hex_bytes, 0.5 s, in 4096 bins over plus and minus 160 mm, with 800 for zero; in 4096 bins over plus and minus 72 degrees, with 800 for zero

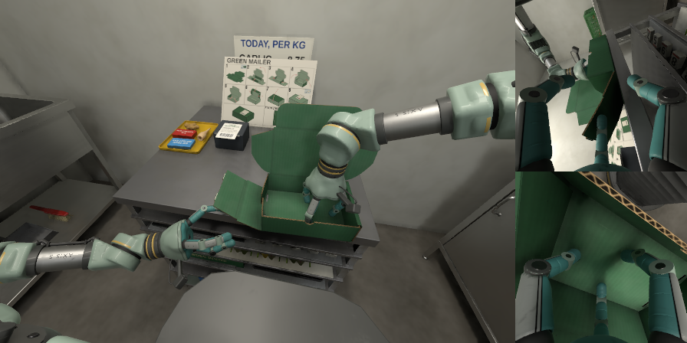R 165 434 330, 0 100 1, -99 -1 14, 68, tips 0 -42 148, 35 21 147, -36 22 148. L -77 424 261, 98 -7 21, 10 98 -16, 86, tips 0 52 147, 44 -26 147, -44 -24 147. Base. Head 11 41. Camera 1303, 0 66 75, 100 0 0

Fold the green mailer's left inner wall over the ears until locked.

800800800800800800AAE8008297EF7DE7E77F282D7E17EA6425F5A7F7819B08C361B8008008008008008007F47F17FE800800800800800
